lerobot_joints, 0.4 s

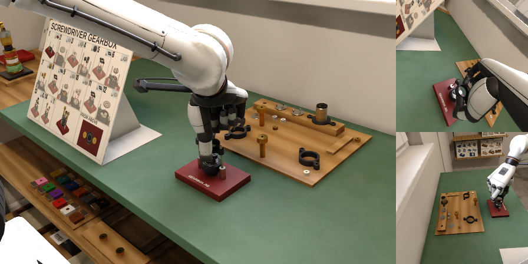R joints 23 0 124 33 53 -104, 526 -56 79, 0 1 -100, 80 59 1, 23, tips 24 37 154, 24 98 156, 9 64 89, -14 60 79, -31 60 72. Torso joints 391. Base. Camera -20 -633 566, 58 65 -49, 71 -70 -8
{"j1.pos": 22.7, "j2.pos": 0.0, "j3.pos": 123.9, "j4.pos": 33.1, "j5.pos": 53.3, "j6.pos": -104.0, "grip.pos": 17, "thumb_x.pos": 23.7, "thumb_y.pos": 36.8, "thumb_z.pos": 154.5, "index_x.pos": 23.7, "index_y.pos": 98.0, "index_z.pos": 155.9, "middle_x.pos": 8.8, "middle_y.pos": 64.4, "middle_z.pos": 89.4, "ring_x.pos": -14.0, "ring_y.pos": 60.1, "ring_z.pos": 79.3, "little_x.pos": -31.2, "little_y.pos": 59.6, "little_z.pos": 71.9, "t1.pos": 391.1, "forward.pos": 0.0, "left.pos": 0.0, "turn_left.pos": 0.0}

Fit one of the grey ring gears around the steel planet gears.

{"j1.pos": 22.7, "j2.pos": 2.1, "j3.pos": 125.4, "j4.pos": 36.7, "j5.pos": 50.5, "j6.pos": -107.2, "grip.pos": 6, "thumb_x.pos": 24.1, "thumb_y.pos": 44.0, "thumb_z.pos": 152.3, "index_x.pos": 24.8, "index_y.pos": 90.9, "index_z.pos": 153.9, "middle_x.pos": 8.8, "middle_y.pos": 64.5, "middle_z.pos": 89.4, "ring_x.pos": -14.4, "ring_y.pos": 59.6, "ring_z.pos": 79.8, "little_x.pos": -30.5, "little_y.pos": 59.3, "little_z.pos": 72.3, "t1.pos": 391.1, "forward.pos": 0.0, "left.pos": 0.0, "turn_left.pos": 0.0}
